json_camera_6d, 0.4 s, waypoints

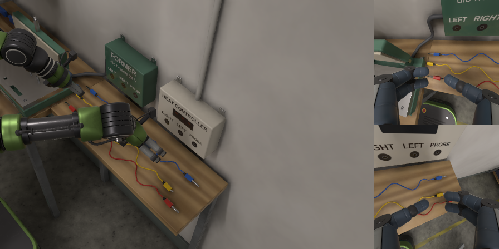R -90 76 994, 49 52 70, 54 45 -71, 26, tips 0 -22 130, 12 21 131, -12 21 131. L -366 -135 1115, 8 8 99, 72 68 -11, 26, tips 0 22 130, 12 -21 131, -12 -21 131. Base. Camera 961, 12 -64 -76
{"right": {"position": [-0.090, 0.076, 0.994], "rotation": [0.686, -0.726, 0.056, 0.536, 0.452, -0.713], "gripper": 0.026, "thumb": [0.000, -0.022, 0.130], "index": [0.012, 0.021, 0.131], "middle": [-0.012, 0.021, 0.131]}, "left": {"position": [-0.366, -0.135, 1.115], "rotation": [0.689, -0.725, -0.003, 0.720, 0.685, -0.114], "gripper": 0.026, "thumb": [0.000, 0.022, 0.130], "index": [0.012, -0.021, 0.131], "middle": [-0.012, -0.021, 0.131]}, "base": [0.000, 0.000, 0.000]}

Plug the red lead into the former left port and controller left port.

{"right": {"position": [-0.044, 0.123, 0.963], "rotation": [0.741, -0.583, -0.334, 0.193, 0.661, -0.725], "gripper": 0.027, "thumb": [0.000, -0.022, 0.130], "index": [0.012, 0.021, 0.131], "middle": [-0.012, 0.021, 0.131]}, "left": {"position": [-0.360, -0.130, 1.124], "rotation": [0.446, -0.886, -0.123, 0.891, 0.453, -0.038], "gripper": 0.026, "thumb": [0.000, 0.022, 0.130], "index": [0.012, -0.021, 0.131], "middle": [-0.012, -0.021, 0.131]}, "base": [0.000, 0.000, 0.000]}
